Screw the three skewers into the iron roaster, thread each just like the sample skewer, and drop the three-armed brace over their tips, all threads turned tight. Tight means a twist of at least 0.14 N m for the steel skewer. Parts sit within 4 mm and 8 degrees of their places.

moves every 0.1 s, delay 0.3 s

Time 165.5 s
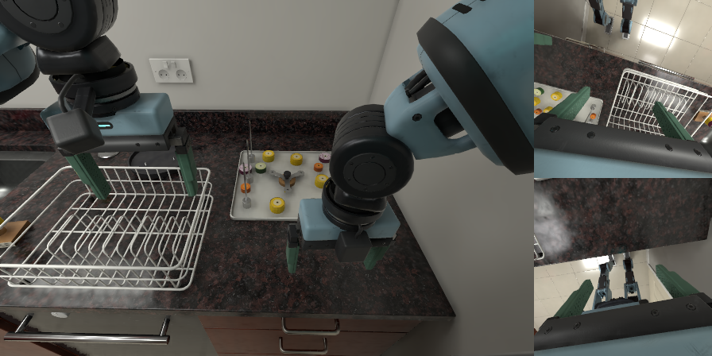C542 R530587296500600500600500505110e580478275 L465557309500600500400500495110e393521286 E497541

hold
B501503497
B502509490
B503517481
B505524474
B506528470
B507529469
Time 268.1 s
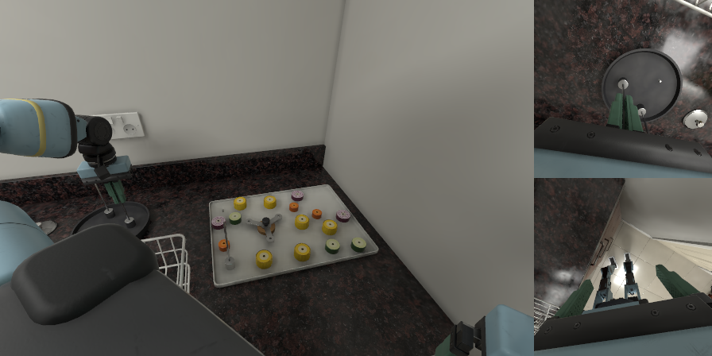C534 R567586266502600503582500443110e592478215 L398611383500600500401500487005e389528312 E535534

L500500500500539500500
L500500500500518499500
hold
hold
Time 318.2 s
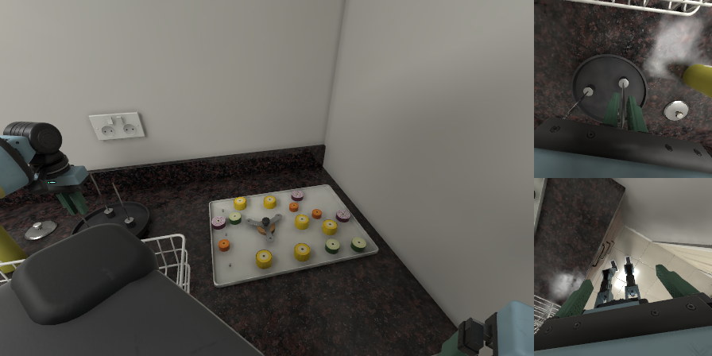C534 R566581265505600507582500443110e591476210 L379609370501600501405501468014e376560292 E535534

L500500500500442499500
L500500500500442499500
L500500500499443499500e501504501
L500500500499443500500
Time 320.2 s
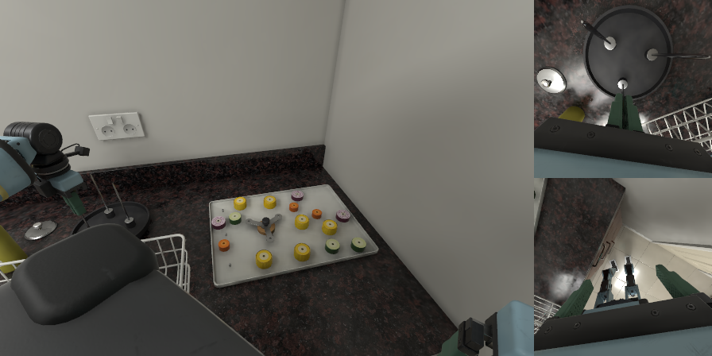C534 R566581265505600507582500443110e591476210 L379609370500600501583500444004e376561292 E535534

L500500500501557501500e500500501
L500500500501557501500
L500500500501557501500
L499500500501557501500
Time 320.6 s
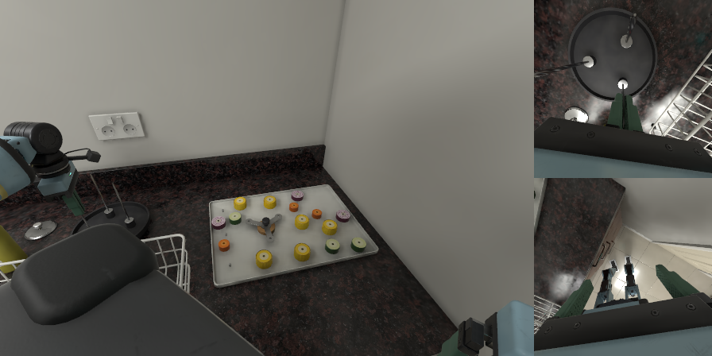C534 R566581265505600507582500443110e591476210 L379609370501600500512500401004e376561292 E535534

L500500500502557501500e499500499
L500500501502557501500
L500500501502557500500
L500500501502557500500e499501497
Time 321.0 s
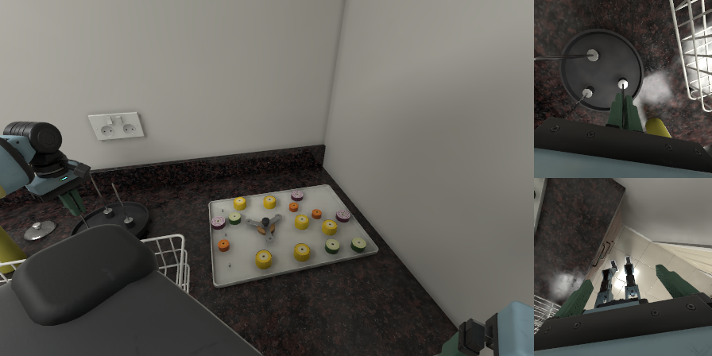C534 R566581265505600507582500443110e591476209 L379609370501600499441500419004e376559293 E535534

L500500501502557500500
L500500500502557500500
L500500500502558499500e499501497
L500500500501557499500
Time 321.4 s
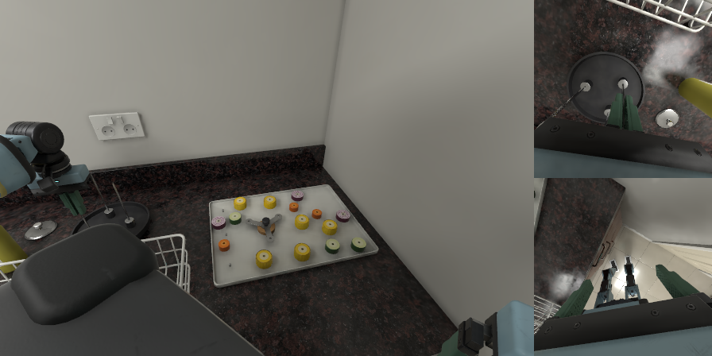C534 R566581265505600507582500443110e591476210 L379609370500600499400500503004e376559293 E535534

L500500500501557499500
L500500500501557500500e499500499
L500500500501558500500
L500500500501557500500
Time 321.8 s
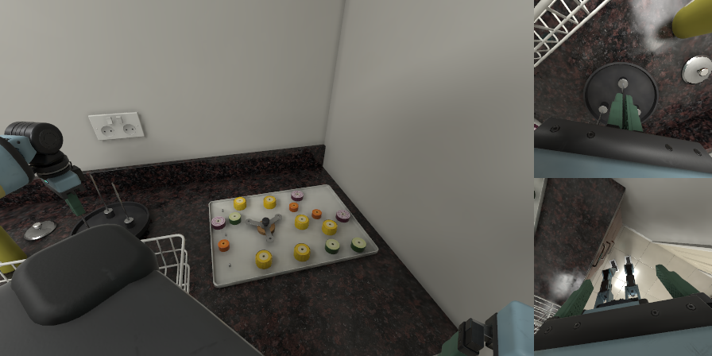C534 R566581265505600507582500443110e591476209 L378609370500600500438500578004e375558292 E535534

L500500500501557500500e500501500
L500500500501557500500
L500500500501557500500
L500500500501557500500
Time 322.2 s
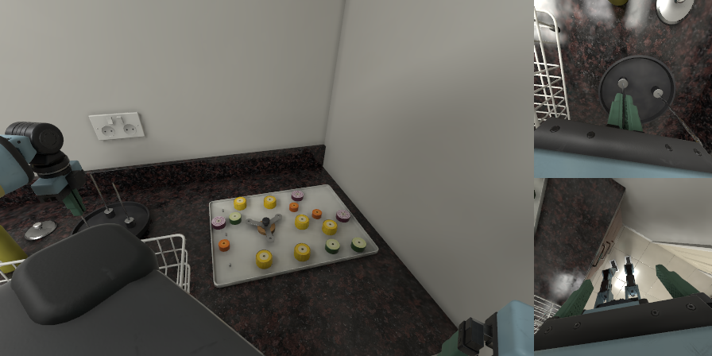C534 R566581265505600507582500443110e591476210 L379609370500600500520500598004e375558292 E535534

L500500500501557500500e499501499
L500500501502554500500
L500500501501534499500
L500500500501512499500
